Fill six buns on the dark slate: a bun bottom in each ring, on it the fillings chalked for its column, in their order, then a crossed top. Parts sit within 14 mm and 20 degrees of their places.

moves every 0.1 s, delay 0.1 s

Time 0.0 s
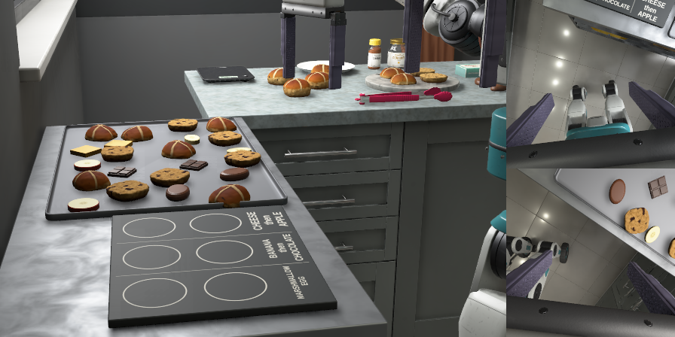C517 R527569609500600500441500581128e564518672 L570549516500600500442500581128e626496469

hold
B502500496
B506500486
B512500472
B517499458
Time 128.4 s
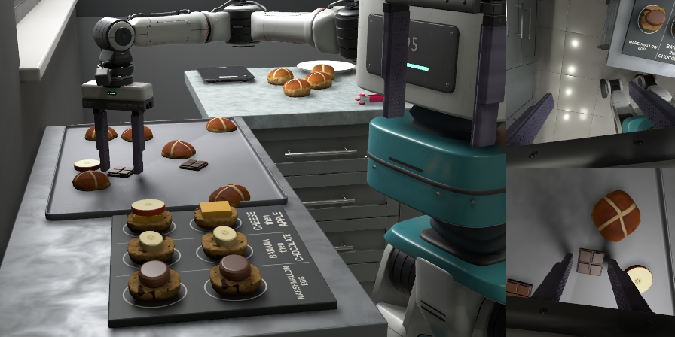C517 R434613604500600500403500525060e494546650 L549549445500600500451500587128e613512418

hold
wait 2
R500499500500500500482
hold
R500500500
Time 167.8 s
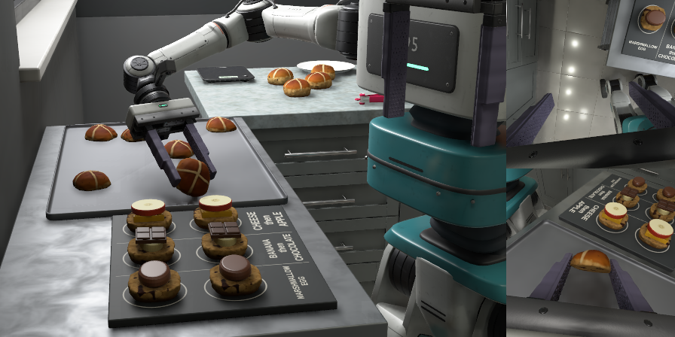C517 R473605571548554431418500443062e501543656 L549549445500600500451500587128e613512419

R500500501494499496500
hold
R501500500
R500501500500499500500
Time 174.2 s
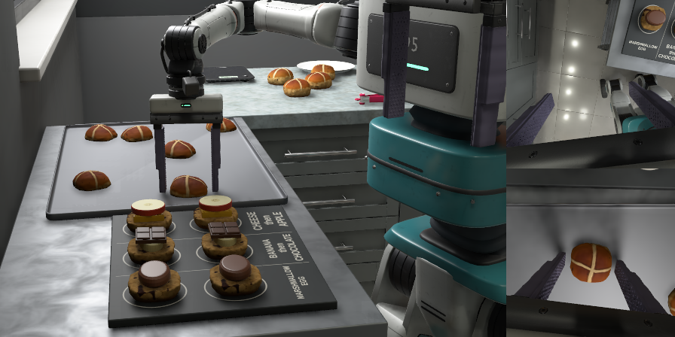C517 R470613577500600493400500496084e496539651 L549549445500600500451500587128e613512419

hold
hold
hold
hold
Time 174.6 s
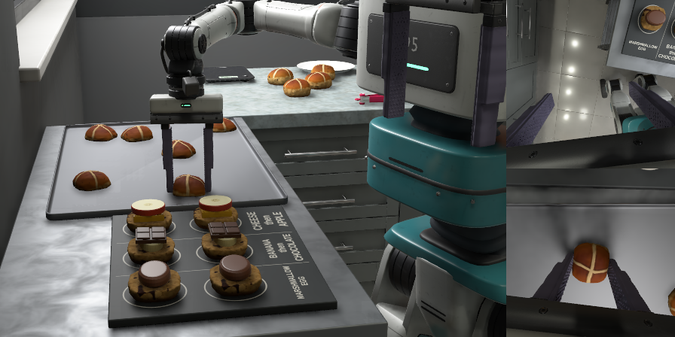C517 R470613577500600493400500496058e496539651 L549549445500600500451500587128e613512419

hold
R500496499
R500489499
R500480493
R500472483500499500500
R499473476
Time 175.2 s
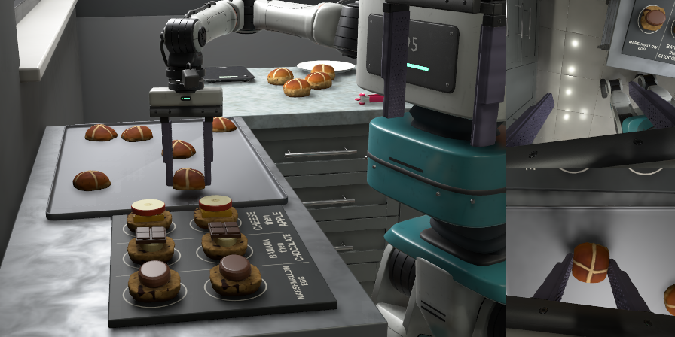C517 R470608575500600493400500496058e495538651 L549549445500600500451500587128e613512419

R499482477500499500500
R500491483
R500496492
R500499498
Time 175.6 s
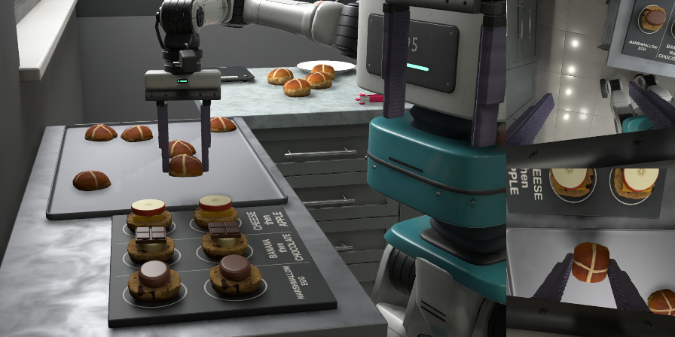C517 R470600566500600493400500494058e489534643 L549549445500600500451500587128e613512419

hold
hold
R499497488e494492491
R499494474500499500500
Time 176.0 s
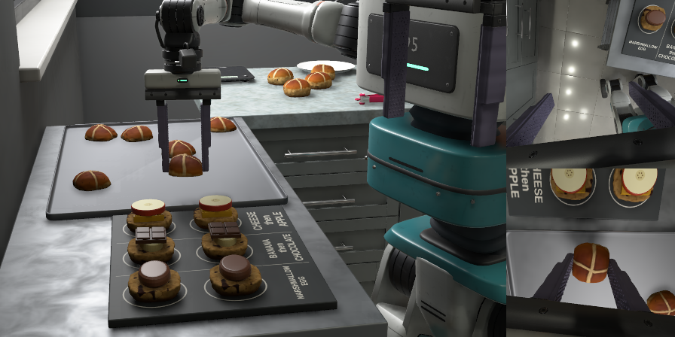C517 R470599565500600493400500494057e489534643 L549549445500600500451500587128e613512419

R499494459500498500500
R500495450
R500496446500498500500
R499497445
